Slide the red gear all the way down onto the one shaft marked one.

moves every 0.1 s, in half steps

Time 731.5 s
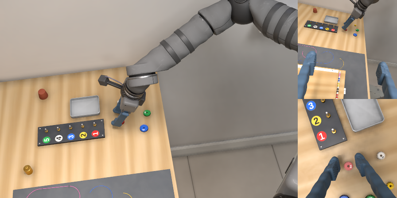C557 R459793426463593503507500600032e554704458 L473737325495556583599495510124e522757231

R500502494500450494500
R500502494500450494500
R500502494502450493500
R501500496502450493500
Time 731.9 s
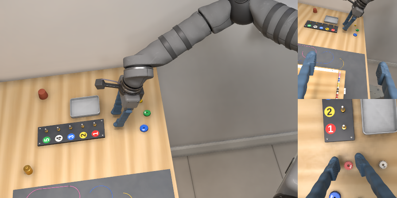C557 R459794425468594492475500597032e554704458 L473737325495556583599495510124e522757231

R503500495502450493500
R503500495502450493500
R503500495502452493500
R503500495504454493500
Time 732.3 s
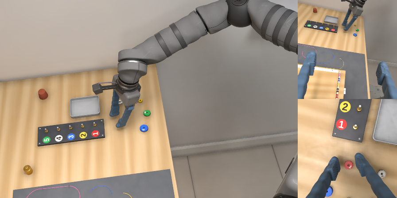C557 R460794424474595486452500588032e553704456 L473737325495556583599495510124e522757231

R503500497505460495500
R501500498503466495500
R502500499501476498500
R500500500501486498500
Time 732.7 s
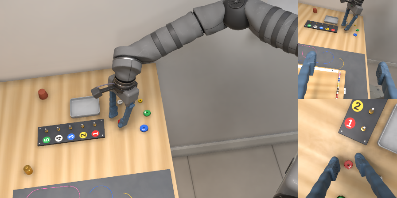C557 R460794424480596483434500575032e550705454 L473737325495556583599495510124e522757231

hold
hold
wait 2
R500506500
R500512500
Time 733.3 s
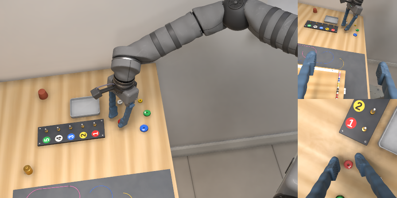C557 R460794424481597483433500574032e550705453 L473737325495556583599495509124e522757231

R500518500
R500520500
R500518500
R500516500
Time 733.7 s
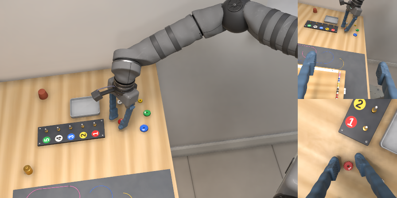C557 R460796423481597483433500574032e550706453 L473737325495556583599495510124e522757231

R500514500
R500512500
R500508500
hold
hold
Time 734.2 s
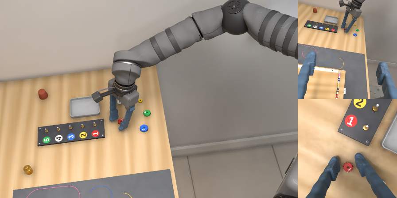C557 R460798424481597483433500574032e549708452 L473737325495556583599495509124e522757231

R500504500500500500490
R500504500500500500490
R500504500500500500490
hold
R500504500500500500494
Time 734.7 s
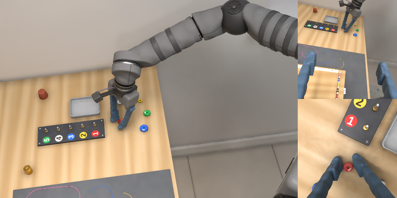C557 R460799424481597483433500574022e549708452 L473737325495556583599495510124e522757231

hold
hold
hold
R500504500501500502495
hold
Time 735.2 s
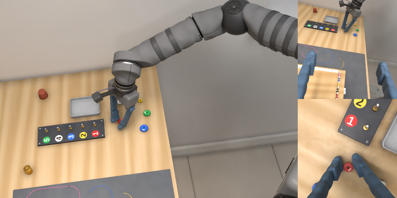C557 R460799424481597483433500574020e549708452 L473737325495556583599495509124e522757231

hold
hold
R500496500500506500500
R498488501500516500500
R496476499500528500500
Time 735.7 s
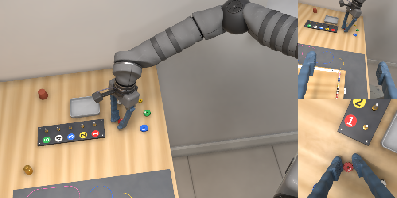C557 R460798423480597483435500576020e550707453 L473737325495556583599495509124e522757231

R494466500500538500500
R489464499500544500500
R485464500500548500500
R480468497500548500500
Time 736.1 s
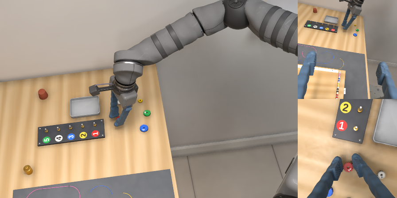C557 R459794424477597488451499587020e550703454 L473737325495556583599495509124e522757231

R474474497500550500500
R470480496500550500500
R465486495500550500500
R463492494500548500500
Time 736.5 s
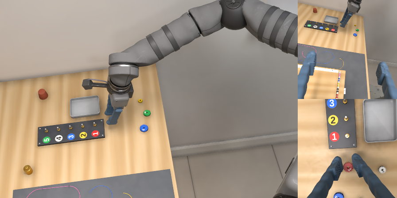C557 R455789423475597494478500597020e547701450 L473737325495556583599495510124e522757231

R463496494501548502500
R461500494501548502500
R463504494501548502500
R465506495500546500500
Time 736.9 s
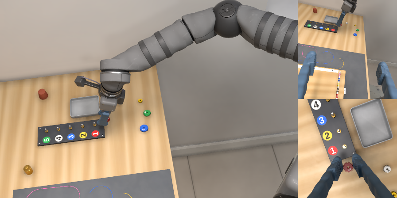C557 R448789422474596501505500600020e542701443 L473737325495556583599495510124e522757231

R468508497500544500500
R472510497502536499500
R476510496502528501500
R482508497502518501500
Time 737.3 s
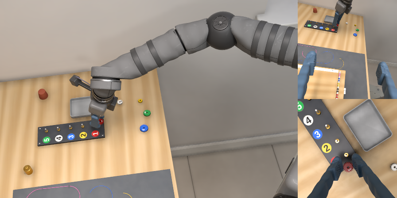C557 R443790421475597508530500595020e537704435 L473737325495556583599495510124e522757231

hold
hold
hold
hold
R498500501
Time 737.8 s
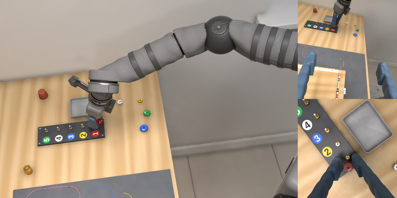C557 R442791421475596510534500594020e536704433 L473737325495556583599495509124e522757231

R494500502
R490502503
R488502503
R487502506
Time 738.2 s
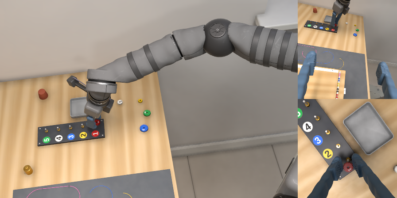C557 R440791421475596509534500594020e535705431 L473737325495556583599495510124e522757231

R486500508
R487500506
R488500503
R492502502
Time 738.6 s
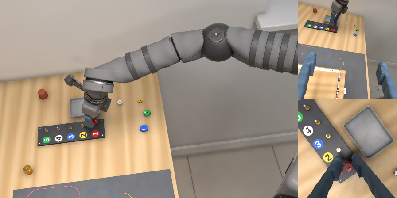C557 R438791422475596509534500594020e534706428 L473737325495556583599495510124e522757231

R495504504
hold
R498506501
hold
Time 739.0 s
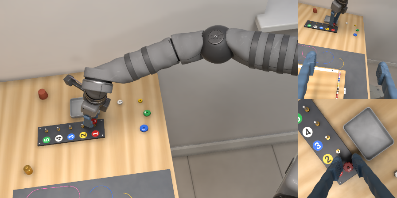C557 R438792423475596509534500594020e534707427 L473737325495556583599495509124e522757231

R500506500
R500506500
R500506500
R500508500
